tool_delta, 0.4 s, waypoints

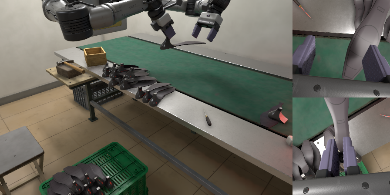R 106 223 965, 54 82 22, 38 0 -92, 11. L 261 240 988, -42 84 -33, -62 0 78, 77. Base. Camera 1311, 0 50 87, 100 1 0

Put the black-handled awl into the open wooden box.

R405518500472500539489 L518400613528503457461
